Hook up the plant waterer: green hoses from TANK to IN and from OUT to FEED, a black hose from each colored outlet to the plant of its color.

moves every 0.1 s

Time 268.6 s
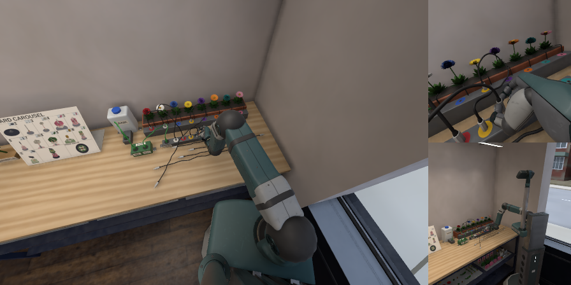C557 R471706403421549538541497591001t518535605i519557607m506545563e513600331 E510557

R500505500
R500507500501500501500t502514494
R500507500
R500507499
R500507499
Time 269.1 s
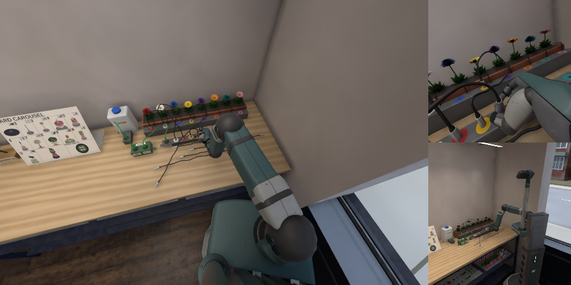C557 R471709403421547539541495591001t518535605i519557607m506545563e513605332 E510557

R500508499
R501507499
hold
hold
R500505499
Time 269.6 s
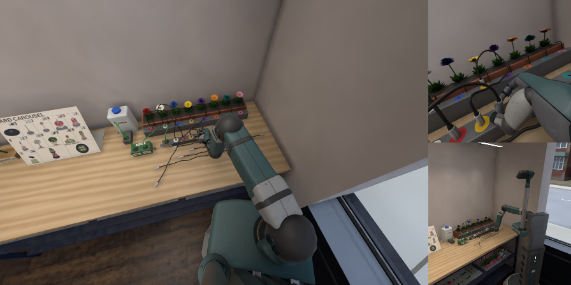C557 R471711403421547539541494591001t518535605i519557607m506545563e513606332 E510557

R500507499t502516492i504483488
R500509498
R500511498
R500513497
R500514497
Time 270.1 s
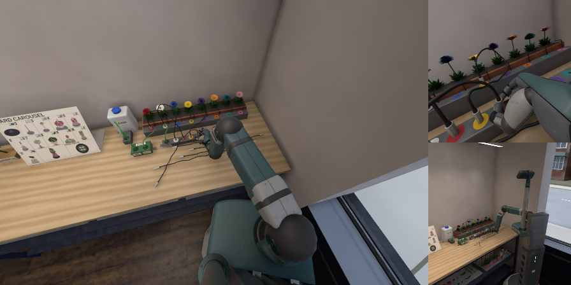C557 R471713403421547539541494591001t519535605i519557607m506545563e513608332 E510557

Rt501517491i504483489
hold
R501510497
hold
hold
R501507497
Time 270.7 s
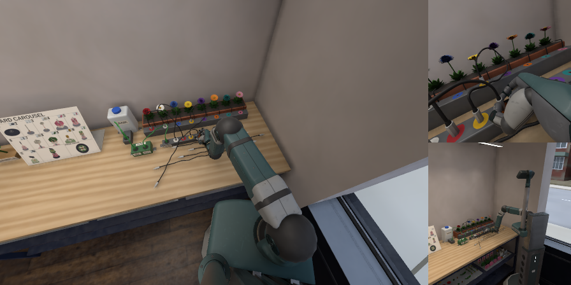C557 R470713403421547539541494591000t520536604i519557607m506545563e512609332 E510557

R501504497t500512494i503487492
R501501498t500504499i501495498
R500499498t500499500i500501500
R500499499t500497500i500502499
R500499500500500500500t500495500i499503499
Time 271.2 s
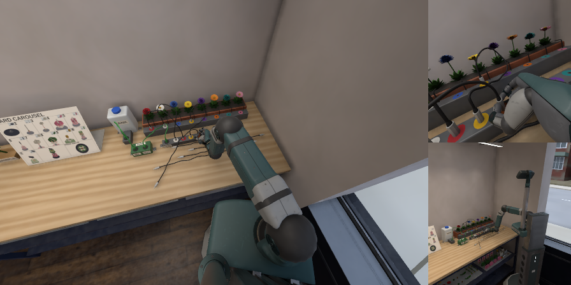C557 R471712403421547538541495591004t520533604i518560607m506545563e513607332 E510557

Rt499493502i499505499m500499505
R501499499t498496501i499506500m500499506
R503497498t498499501i499503500m500500506
R507493497500501500500i500500501m500500506
R511489495m500500505
